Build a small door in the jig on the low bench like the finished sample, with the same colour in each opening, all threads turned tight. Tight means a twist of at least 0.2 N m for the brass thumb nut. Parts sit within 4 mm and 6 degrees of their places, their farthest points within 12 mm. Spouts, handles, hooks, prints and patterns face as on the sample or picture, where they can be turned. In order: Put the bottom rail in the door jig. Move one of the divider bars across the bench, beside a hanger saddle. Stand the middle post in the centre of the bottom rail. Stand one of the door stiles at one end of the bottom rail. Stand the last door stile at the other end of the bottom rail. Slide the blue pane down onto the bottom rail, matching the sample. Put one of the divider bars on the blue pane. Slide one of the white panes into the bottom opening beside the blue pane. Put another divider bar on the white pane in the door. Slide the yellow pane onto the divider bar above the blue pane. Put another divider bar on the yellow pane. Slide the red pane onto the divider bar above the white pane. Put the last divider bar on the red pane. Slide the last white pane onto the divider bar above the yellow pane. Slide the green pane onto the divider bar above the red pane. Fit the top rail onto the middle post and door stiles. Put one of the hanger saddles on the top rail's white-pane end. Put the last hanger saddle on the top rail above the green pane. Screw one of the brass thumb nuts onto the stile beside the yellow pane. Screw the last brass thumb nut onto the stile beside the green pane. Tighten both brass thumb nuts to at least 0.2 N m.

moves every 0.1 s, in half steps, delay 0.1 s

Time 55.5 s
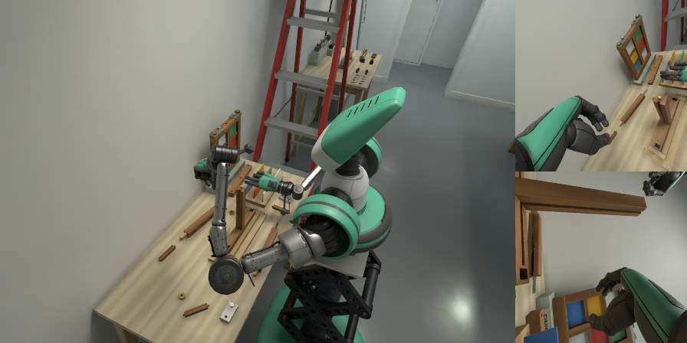C538 R507750548438539568427441467042t515518625i524575626m506575626r490540566l478539560e614710576 L472688468499600500559500419009t515465625i524441626m506441625r490460566l478461559e490696386

R460520532468514493500
R458522529467514491500
R455522521467514491500
R453522518467516491500e460512495
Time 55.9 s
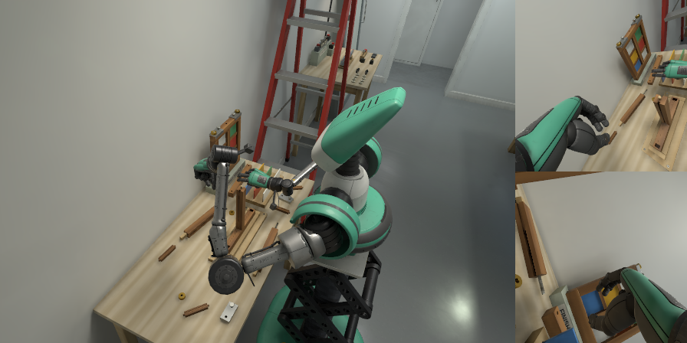C538 R499756555448559562421440491042t515518625i524575626m506575626r490540566l478539560e609713576 L472688468499600500559500419009t515465625i524441626m506441625r490460566l478461559e490696386

R452522511467514491500
R450522506467514491500
R448522498466514489500
R446522494466512489500
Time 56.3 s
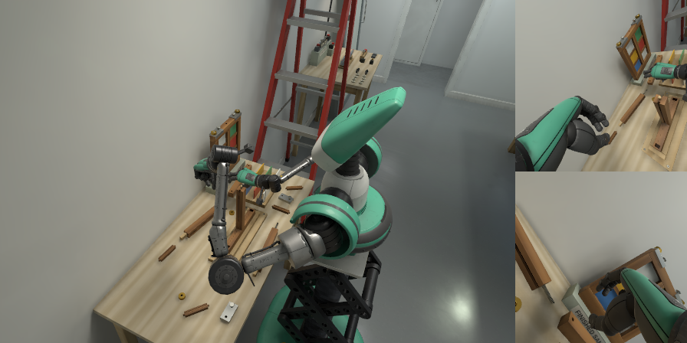C538 R488761557459576550417446514042t515518625i524575626m506575626r490540566l478539560e600716574 L472688468499600500559500419009t515465625i524441626m506441625r490460566l478461559e490696386

R447520487466512489500
R449520480466512489500
R447520472467510491500
R448520465467510491500e443512474
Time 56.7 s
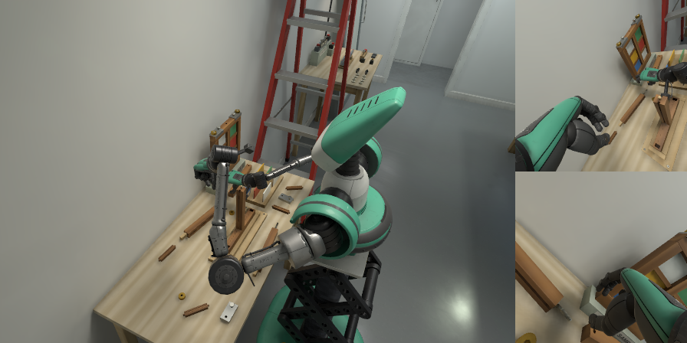C538 R475767552470591529416460536042t515518625i524575626m506575626r490540566l478539560e586721568 L472688468499600500559500419009t515465625i524441626m506441625r490460566l478461559e490696386

R449518458464510490500e442508470
R450516451464510490500e444510465
R453514443464508490500e446512461
R456516435467508491500e447512459
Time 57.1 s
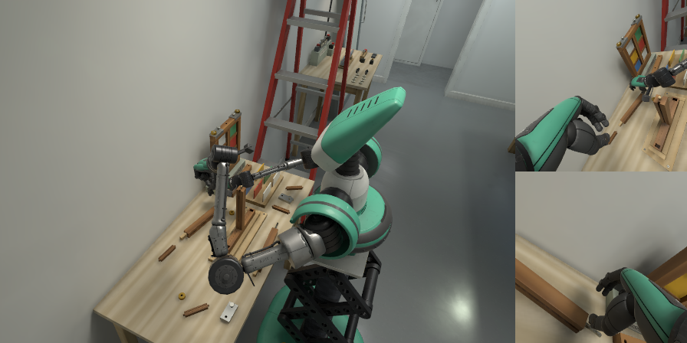C538 R466771542478597509416476549042t515518625i524575626m506575626r490540566l478539560e576723562 L472688468499600500559500419009t515465625i524441626m506441625r490460566l478461559e490696386

R459512427467508491500
R462508425468506493500
R473506438473504495500 L502500499
R481504456481504498500
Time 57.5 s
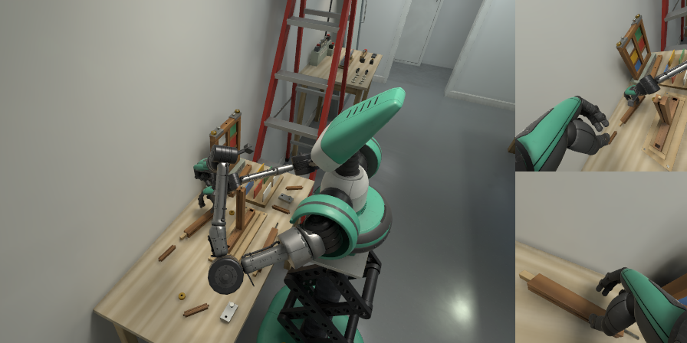C538 R457774526484598486418494557042t515518625i524575626m506575626r490540566l478539560e566725553 L472688468499600500559500419009t515465625i524441626m506441625r490460566l478461559e490697387

R492502477490502498500
hold
hold
hold
R500500500
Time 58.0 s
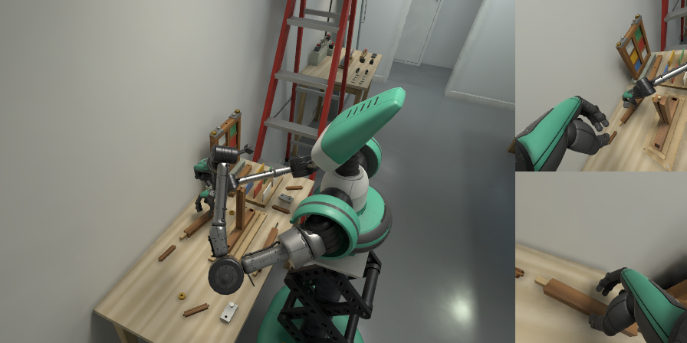C538 R455774522485597480419499558042t515518625i524575626m506575626r490540566l478539560e563726549 L472688468499600500559500419009t515465625i524441626m506441625r490460566l478461559e490697386

hold
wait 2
R500512500
R500526500
R500534500501500502500
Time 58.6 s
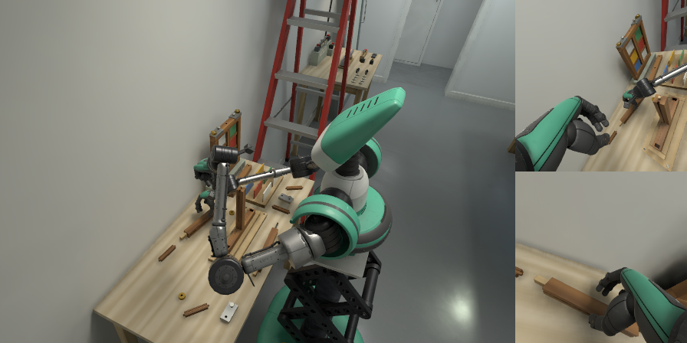C538 R455777522485597480419499558042t515518625i524575626m506575626r490540566l478539560e563727548 L472688468499600500559500419009t515465625i524441626m506441625r490460566l478461559e490697386

R499536503
R499532503
R501526502
R502516499
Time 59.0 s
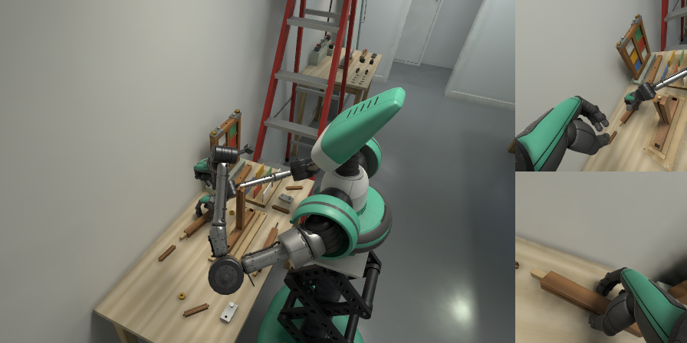C538 R455784522484597481419498558042t515518625i524575626m506575626r490540566l478539560e563728546 L472688468499600500559500419009t515465625i524441626m506441625r490460566l478461559e490697386

hold
hold
Rt500504500i500495500m500497500
Rt500506500i500493500m500495500
Rt500506500m500495500
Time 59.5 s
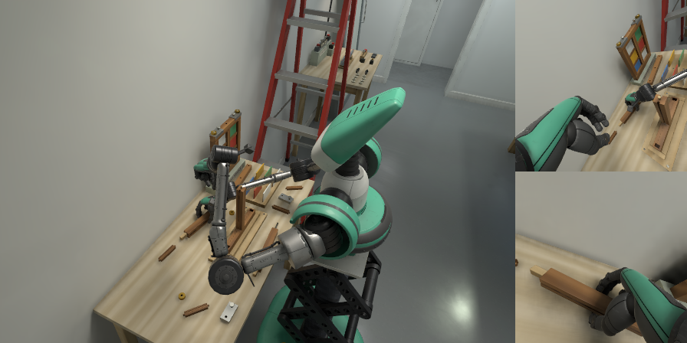C538 R455785522484597481419498558038t515520625i524573626m506573626r490540566l478539560e563729546 L472688468499600500559500419009t515465625i524441626m506441625r490460566l478461559e490697386

Rt500505500i500493500m500495500
Rt500504500i500493500m500495500
Rt500504500i500496500m500495500
Rt500500499i499499499m500494500
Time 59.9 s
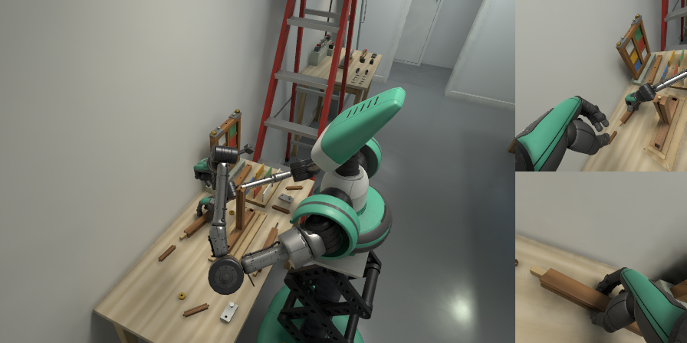C538 R455785522484597481419498558028t515525625i524567626m506568626r490540566l478539560e563729546 L472688468499600500559500419009t515465625i524441626m506441625r490460566l478461559e490697386

Rt500505499i499495499m500498499
Rt501513497i499491498m500496498r500501498l501500498
Rt502522494i499489497m500494496r500500497
Rt502523493i499488496m500492496l501500497
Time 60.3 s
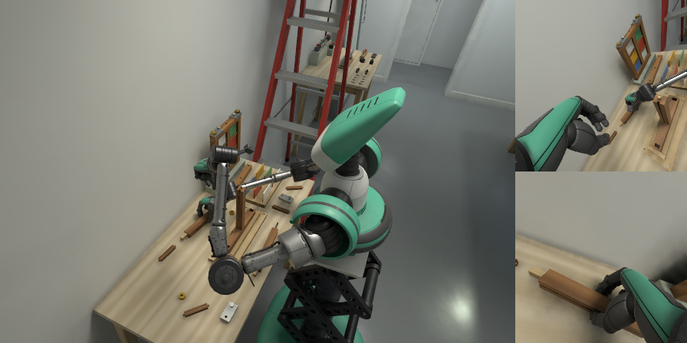C538 R455785522484597481419498558026t515524625i524565626m506565625r490540566l478539559e563729546 L472688468499600500559500419009t515465625i524441626m506441625r490460566l478461559e490697386

Rr500500497
Rt502521494m500491497r500500497l501500497
Rr500500497
Rr500500497l500500498
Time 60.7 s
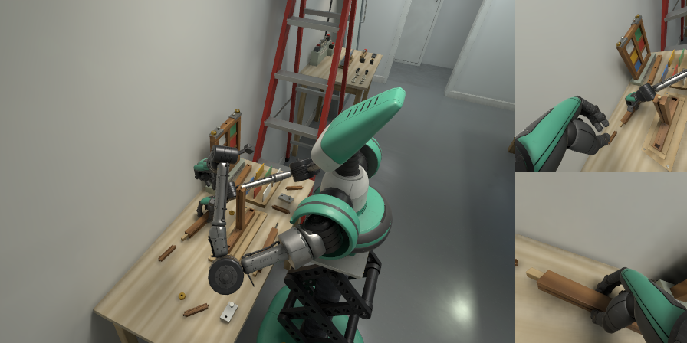C538 R455785522484597481419498558024t515526624i525564626m506566625r490540562l479539556e563729546 L472688468499600500559500419009t515465625i524441626m506441625r490460566l478461559e490697386

R500494500t503521494r500500497l500500498e498492505
R500476500
R501454502503498501500r500501498l500501498
R503432505511490504500
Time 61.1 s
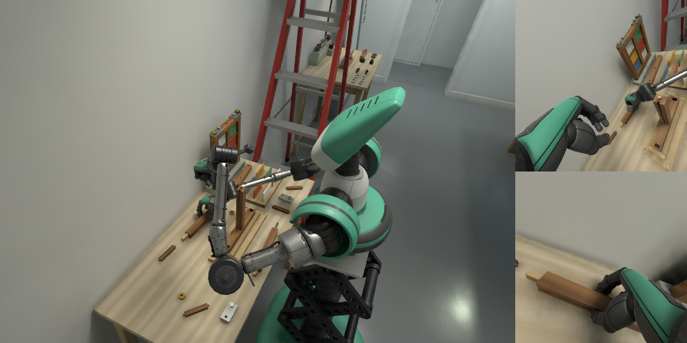C538 R455782522484597481419498558024t514526624i525564626m507566625r490540558l479539553e563727548 L472688468499600500559500419009t515465625i524441626m506441625r490460566l478461559e490697386

R503412512519482508500
R505406511522478509500r499501499l500501499e506470541
R508408507524476509500e504466540
R508412503527476510500e503468534
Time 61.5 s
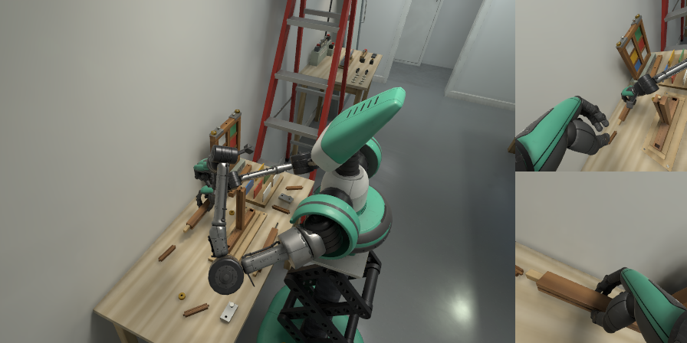C538 R456766524481598490413487548024t515526624i525564626m507566625r490541557l479541552e564723554 L472688468499600500559500419009t515465625i524441626m506441625r490460566l478461559e490697386

R510416498527476510500t504521494r500501499l500501499e502470528
R511422490526478508500e502472523
R512428488526478508500e500472520
R514434482526476508500e500474518
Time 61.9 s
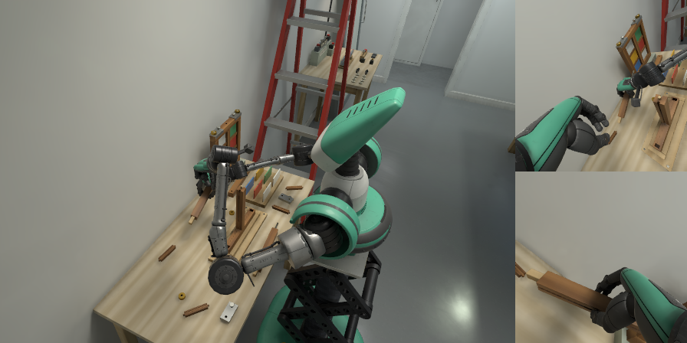C538 R458748524474596506408474528024t515526624i525564626m507565625r490542556l478542551e565717560 L472688468499600500559500419009t515465625i524441626m506441625r490460566l478461559e490697386

R515438480526476508500e499476516
R515442475526478508500e497476512
R516448473526478508500e496478511
R518454467528476507500e495480509
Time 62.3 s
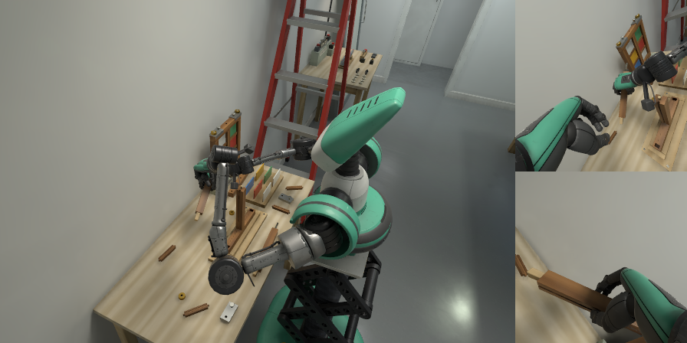C538 R460735520466592520407465506024t516526624i525564626m507565625r490542556l478542551e564711563 L472688468499600500559500419009t515465625i524441626m506441625r490460566l478461559e490697386

R519458465528478509500e494482507
R520464462527478510500
R521468459526478508500
R522474458528478507500
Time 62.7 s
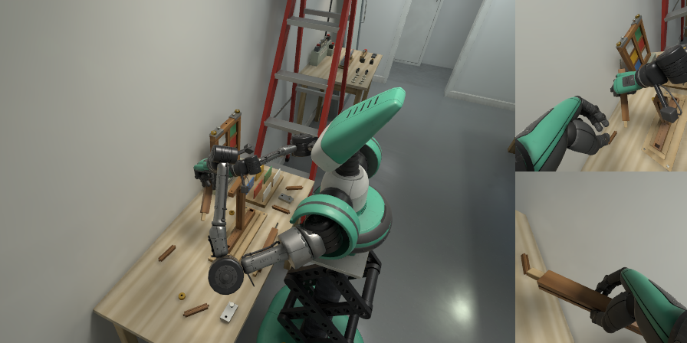C538 R464725513456584532410460482024t516526624i525564626m507565625r490542556l478542551e563707565 L472688468499600500559500419009t515465625i524441626m506441625r490460566l478461559e490697386

R522478457528478507500
R523484456528478507500
R523486456528478507500
R525492455526478508500
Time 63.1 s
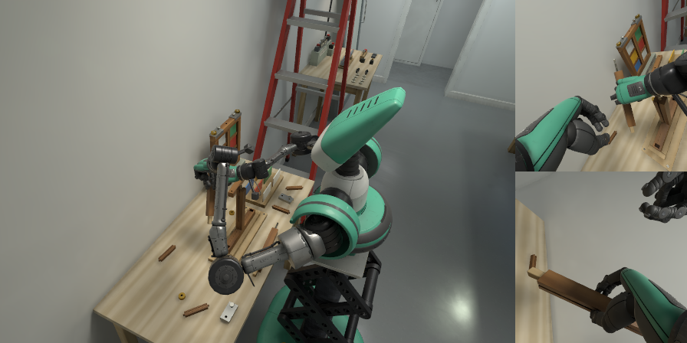C538 R469720503445572542418462457024t516526624i525564626m507565625r490542556l478542551e561704564 L472688468499600500559500419009t515465625i524441626m506441625r490460566l478461559e490697386

R525498455527478510500
R525502455528480509500e488490494
R524506453528480509500e485490492
R526512452528478509500
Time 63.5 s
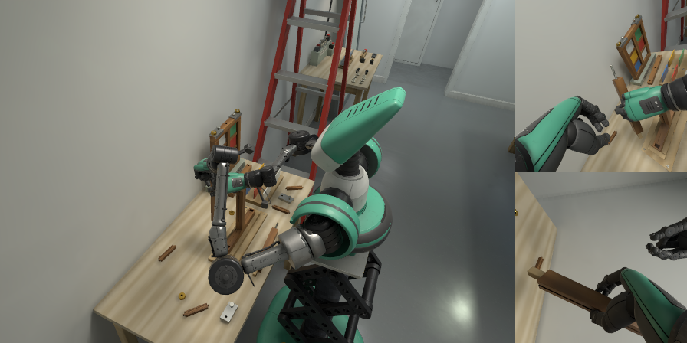C538 R473720495435561546427468439024t516526624i525564626m507565625r490542556l478542551e559703564 L472688468499600500559500419009t515465625i524441626m506441625r490460566l478461559e490697386

R527518454528478507500 L502498499
R528520456527480510500 L510492502503508501500
R528524456527480510500 L521486501504518503500
R529530458528480509500 L531482501504526505500
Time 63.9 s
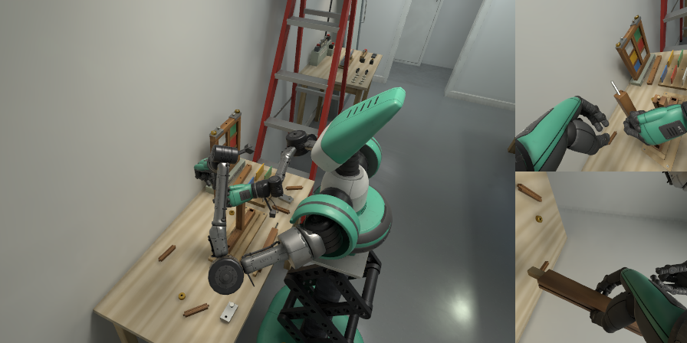C538 R479723483423544546442479421024t516526624i525564626m507565625r490542556l478542551e556704561 L473687468498600501556502417009t515465625i524441626m506441625r490460566l478461559e490697386

R530532459528478509500 L536480501505532502500
R527534463524480509500e491502491 L537488504503538501500
R523534469521482508500e490502489 L535496508500538500500
R515536480516488506500e496508491 L527508511496536497500
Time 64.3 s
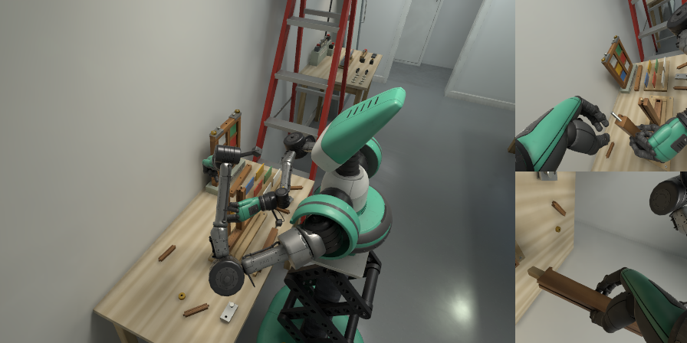C538 R484729476415532541454491412024t516526624i525564626m507565625r490542556l478542551e555705559 L480684469497600504536505407009t515465625i524441626m506441625r490460566l478461559e490697386

R507534492508494503500e501512493 L518516514495534498500
R503520496 L510526511495524498500
L505530506495514498500
L504520503
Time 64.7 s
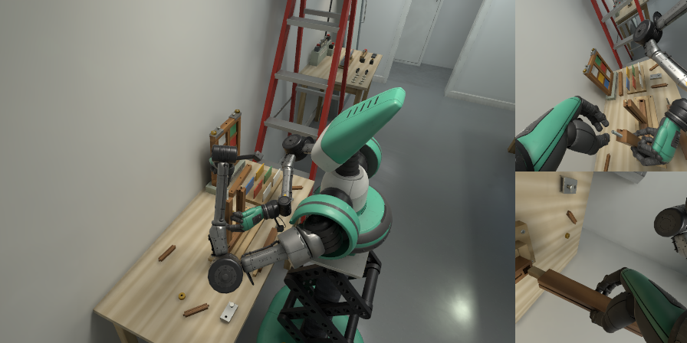C538 R486736473411526539459497409024t516526624i525564626m507565625r490542556l478542551e555707557 L484688471499600500513500401009t515465625i524441626m506441625r490460566l478461559e490700389

L501508502500502500500
L500500500
hold
hold
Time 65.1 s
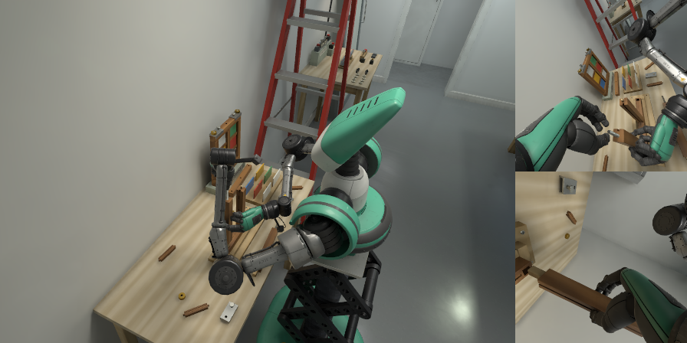C538 R486736473412526538459497409024t516526624i525564626m507565625r490542556l478542551e555707557 L484690472499600500510500401009t515465625i524441626m506441625r490460566l478461559e491701389

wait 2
R502500499503502501500
R502500499504502500500
R502500499504500500500
hold
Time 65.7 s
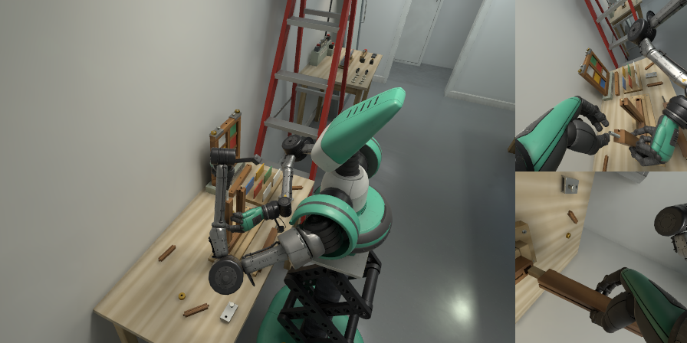C538 R486736473412526540459499409024t516526624i525564626m507565625r490542556l478542551e554707557 L484690472499600500511500401009t515465625i524441626m506441625r490460566l478461559e491701389

hold
hold
hold
hold
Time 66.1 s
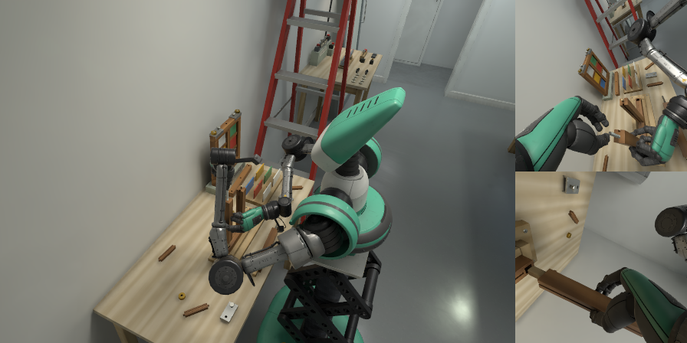C538 R486736473412525540459499409024t516526624i525564626m507565625r490542556l478542551e554707557 L484690472499600500511500401009t515465625i524441626m506441625r490460566l478461559e491701389

hold
R502504499 L502508499
R502508499502500499500 L501518497
R502510499 L499522498
R502508499 L499520498
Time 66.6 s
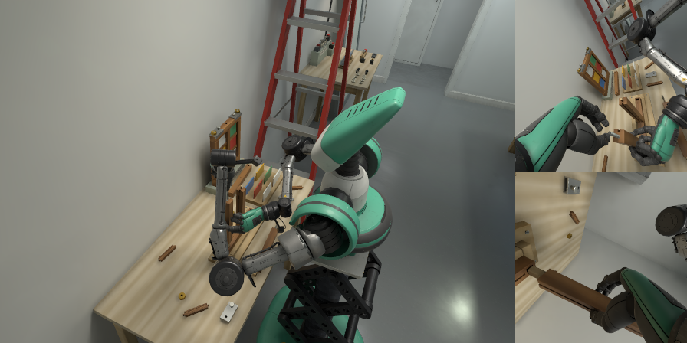C538 R486737473412525540459500409024t516526624i525564626m507565625r490542556l478542551e554707556 L484692472499600500510500401009t515465625i524441626m506441625r490460566l478461559e491702388

R500506500
L502502499
R500502500500500500500
L500500500
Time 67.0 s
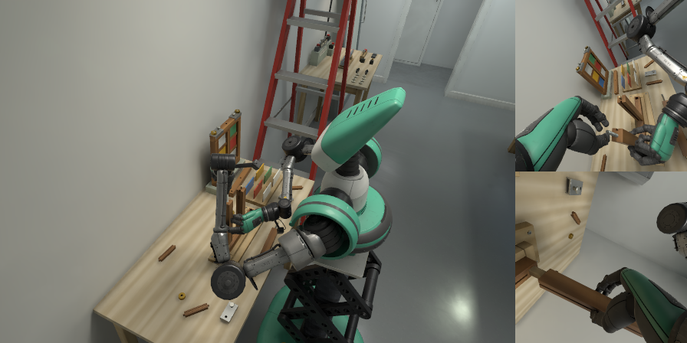C538 R486738473412525540459500409024t516526624i525565626m507565625r490542556l478542551e554708556 L484695471499600500510500401009t515465625i524441626m506441625r490460566l478461559e492703387

hold
hold
hold
L500518500500498500500
L498536501
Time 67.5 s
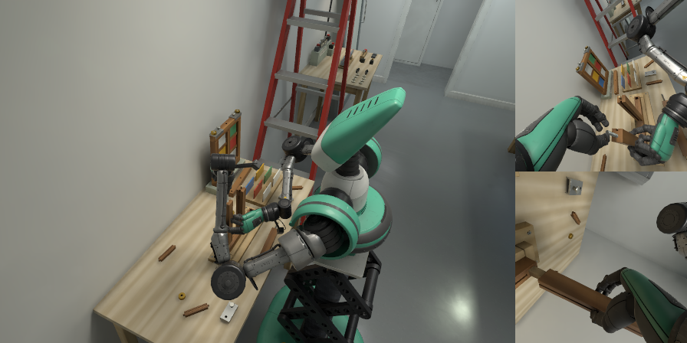C538 R486738472412525540459500409024t516526624i525564626m507565625r490542556l478542551e554708556 L484695471499600500511500401009t515465625i524441626m506441625r490460566l478461559e492703387

L497544499
L499546498
L500540500
Rt501516496i498491498m499494498r500501500 L500530500
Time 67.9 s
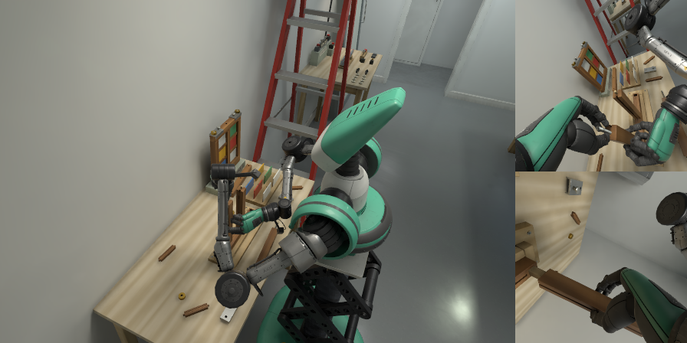C538 R486738472412525540459500409024t516526624i525564626m507565625r490542556l478542551e554708556 L484705471499600500511500401009t515465625i524441626m506441625r490460566l478461559e496707383

Rt500506499i499497499m500498499 L500524500
Rt500499500i500501500m500501500r500499500 L500522500
Ri500501500m500501500r500499500 L500524500i499500500
R500498500t500498500i500501500m500501500 L499530498
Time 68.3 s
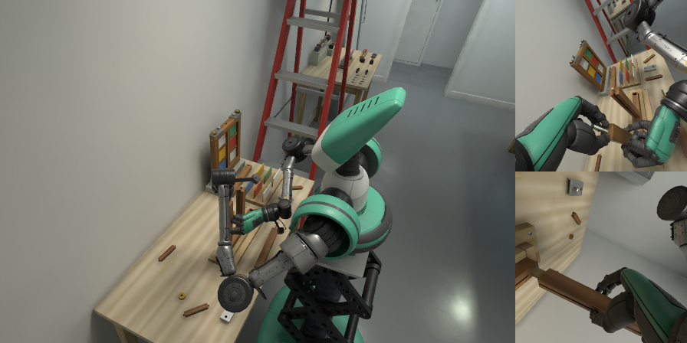C538 R486738472412525540459500409028t516524624i525567626m507567625r490542556l478542551e554708556 L484709471499600501511501401009t514466625i524442625m506442625r490460566l478461559e498710380

Rt500498500i500502500m500502500 L497534499t501499499m500499500
Rt500494500i500507500m500506500r500500501l500499501 L497536499i500499500
Rt499496500i499507499m500506500r500498503 L497536499t502498499
Rt499498500i499505499m500504500r500499506l501498505 L499534498t502497499
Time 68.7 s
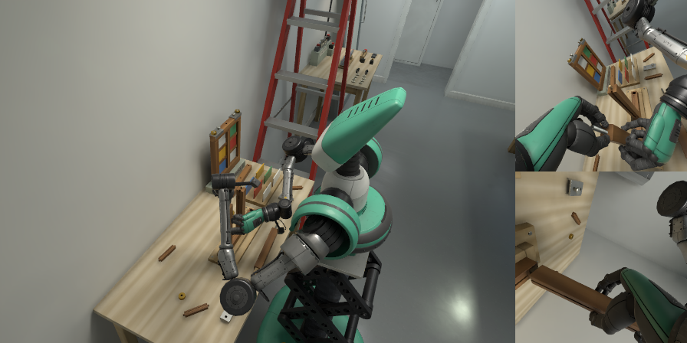C538 R486738472412525540459500409035t516521624i525571626m507571625r490542557l478541551e554708556 L484713471499600501511501401010t514467625i523443625m506442625r490460566l478461559e499711379

Rr500499504l501499504 L499534498t502496499i500498501
Ri500499500r500500503l501499506 L499530498t502496499m500498501
Ri500499500r500500502 L498528496i500497501m500499501
Rr500500502l500499504 Lt502490498i500501500m500502500r500500498l501500499
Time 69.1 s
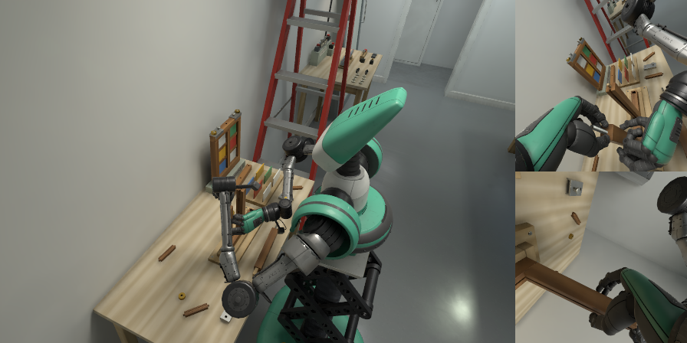C538 R487738473412525540459500409038t515520624i524573625m507573625r490540562l479540557e554708556 L484715472498600502511502401010t514467624i523442624m506442625r490460566l478461559e501712378

Rr500500502l500500502 L496520497t502485495i499504499m500505498r500500497l501500497
Rr500500502l500500501 L496512497t503479493i499507498m500508497
Rr500500502 L498504496t503482494i499507498m500505498r500500497
Rr500500502 L499498498t503486495i499505498m500501499r500500497l500500498
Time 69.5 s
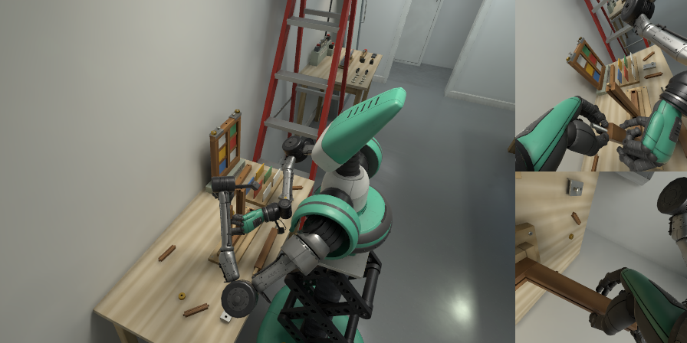C538 R486738472412525540459500409038t515520624i524573625m507573625r490540564l478539559e554708556 L484715471499600501511501401004t513463624i524442625m506447622r490460564l479461557e500712378

L500498500t503491497i499505499m500498501l500500498
Lt501499500r500500497l500499498
Lt501502501i500502500m500498502r500500497l500499498
Lt500503501i500501500m500498501r500499498
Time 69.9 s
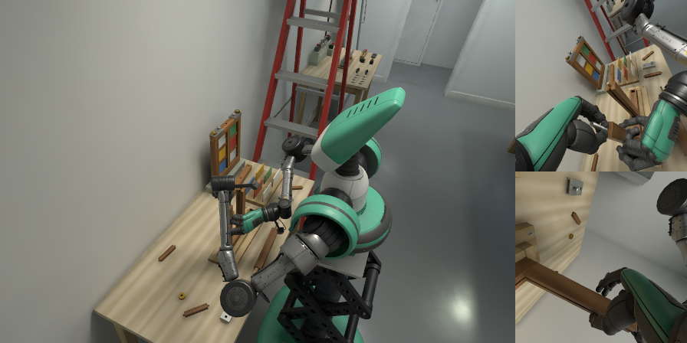C538 R486738472412525540459500409038t515520624i524573625m507573625r490540566l479539559e554708556 L484715471499600500511500401000t514459623i524443625m506446623r491460560l479460554e500711378

L500498500m500498501
Lr499499501l500500501
Lt501501501m500499501r499500502l500501502
Lt501501501i499500500m500499501r500500503
Lt501501501l501501502
Lt500504501i500498501m500497501r500500505l501501504
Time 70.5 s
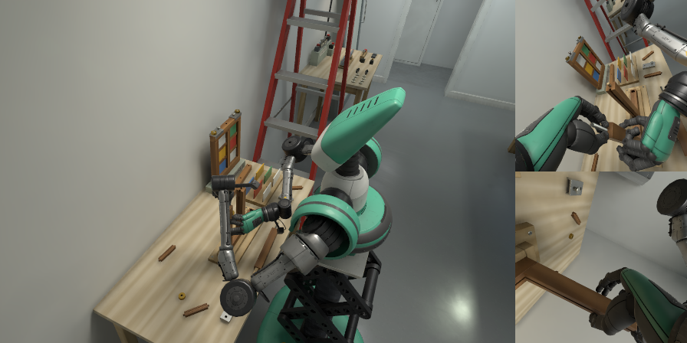C538 R486738472412525540459500409038t515520624i524573625m507573625r490540566l479539559e554708556 L484715471499600500511500401004t515462624i523443625m506444625r490459561l478460555e500711378

R504500498t500498500i500503500m500503500
R518496491t500497500 Lt500503500i501498500m500498500r500501503l500500503
R537494485 Lr500500501
R549498486502500499500e499508494 Li500500499
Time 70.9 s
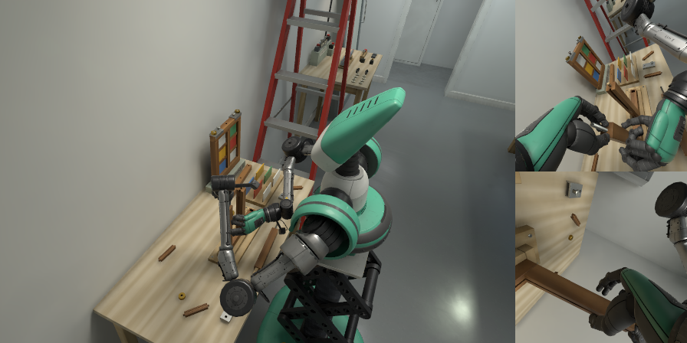C538 R489738471412525540459500409043t515518624i524576625m507576625r490540566l479539559e554708556 L484715471499600500511500401009t515465624i524441626m506441625r490460566l479461559e500711378

R552510498503500496500e506508499
R548534522502502490500e523510516
R542554547499506485500e537510531
R536552552491512480500e542510533
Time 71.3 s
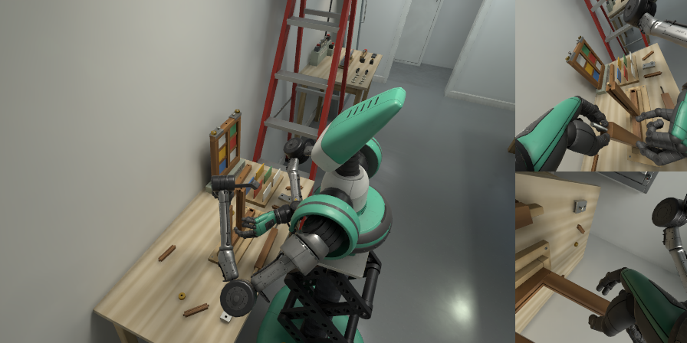C538 R500743473414529541458504409044t515517624i524576625m507576625r490540566l479539559e557710557 L484715471499600500511500401009t515465624i524441625m506441625r490460566l479461559e500711378

R529540548483518477500e542510529
R526530545478520477500e542506529
R526526545476520478500e543502530
R523522549476520478500e547496533
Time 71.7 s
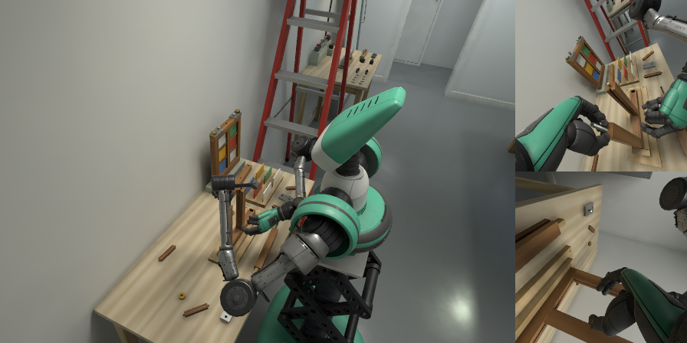C538 R507753485427551546446498416044t515517624i524576625m507576625r490540566l479539559e568712566 L484715471499600500511500401009t515465624i524441625m506441625r490460566l479461559e500711378

R520520552477520480500e549490532
R518518551475520481500e549486534
R514514553475520481500e551482533
R510512553475520481500e552478531
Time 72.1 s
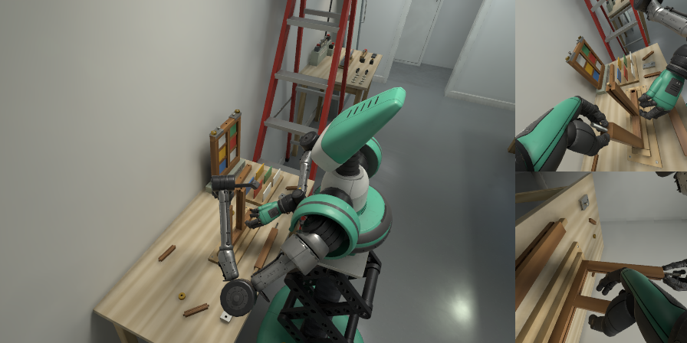C538 R512757497443569545433493426044t515517624i524576625m507576625r490540566l479539559e579709573 L484715471499600500511500401009t515465624i524441625m506441625r490460566l479461559e500711378

R504510556474520483500e551474529
R499508558474522483500e548470526
R493504561474522483500
R486502560475522485500
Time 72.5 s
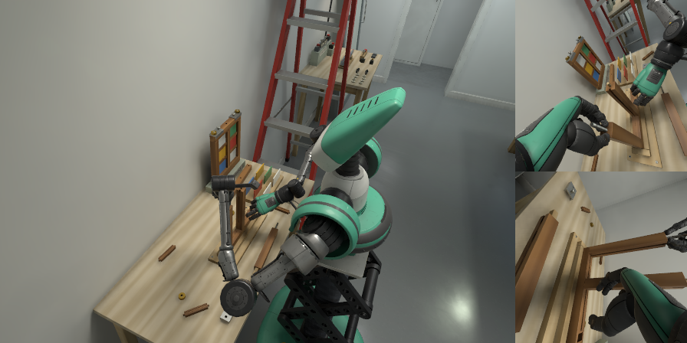C538 R513759507458582539422489438044t515517624i524576625m507576625r490540566l479539559e588705578 L484715471499600500511500401009t515465624i524441625m506441625r490460566l479461559e500711378

R482504560477522484500
R474500563477522484500
R468498564475524485500
R461496563475524485500
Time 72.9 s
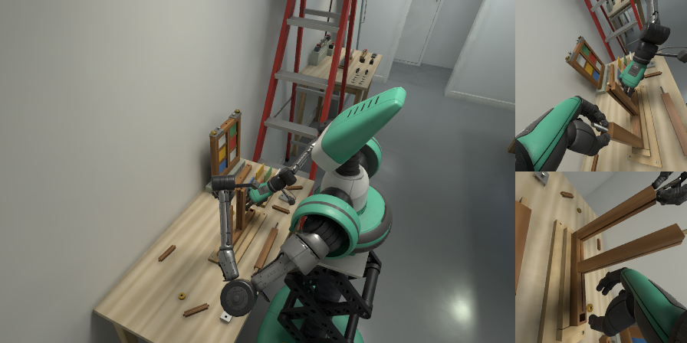C538 R509760520473592529412489454044t515517624i524576625m507576625r490540566l479539559e595698581 L484715471499600500511500401009t515465624i524441625m506441625r490460566l479461559e500711378

R455494563475524485500
R446492563477524484500e484478503
R440490564478524486500e474480501
R436490561478524486500e465488497
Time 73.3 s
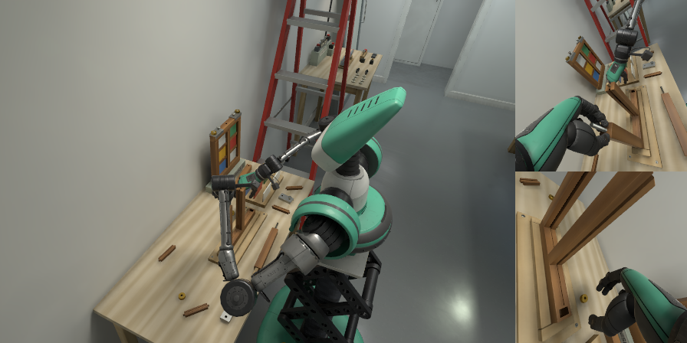C538 R499759534488598515404493473044t515517624i524576625m507576625r490540566l479539559e595694582 L484715471499600500511500401009t515465624i524441625m506441625r490460566l479461559e500711378

R437492559481524487500e462494494
R447490547484520490500e466494494
R463492533488514493500e478498495
R482496517e488498497
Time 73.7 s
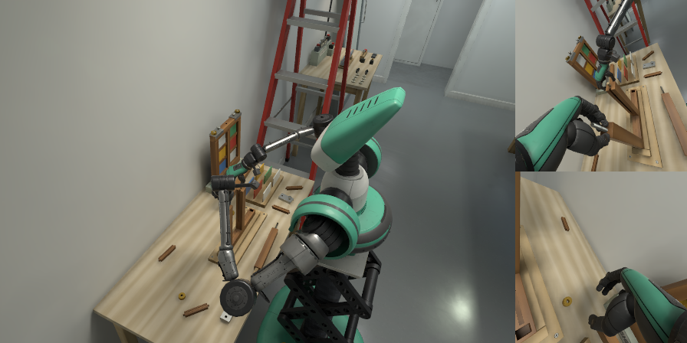C538 R486757546499600501401499490044t515517624i524576625m507576625r490540566l479539559e586692581 L484715471499600500511500401009t515465624i524441625m506441625r490460566l479461559e500711378

hold
hold
hold
hold
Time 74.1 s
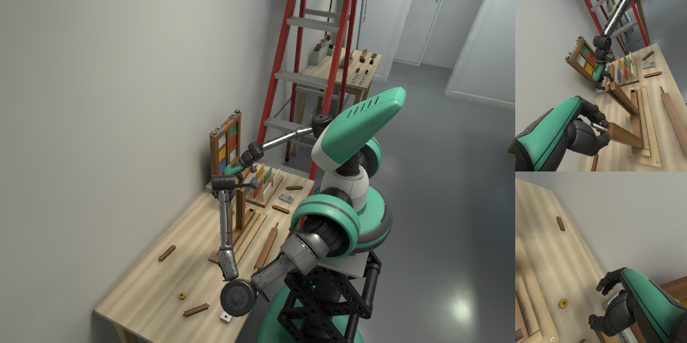C538 R485757546499600500400499491044t515517624i524576625m507576625r490540566l479539559e586691581 L484715471499600500511500401009t515465624i524441625m506441625r490460566l479461559e500711378

hold
hold
R501502502
hold
hold
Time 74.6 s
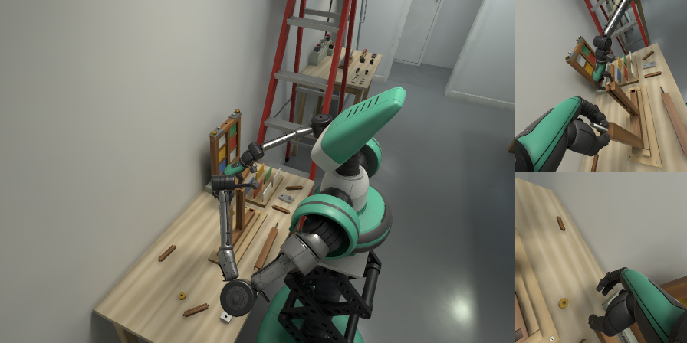C538 R485757546499600501400499491044t515517624i524576625m507576625r490540566l479539559e586691581 L484715471499600500511500401009t515465624i524441625m506441625r490460566l479461559e500711378

hold
R501498497
R502498495
R502496490500498500500e502510499
R503494483497494499500e505522497
R504490480497492499500e509530496
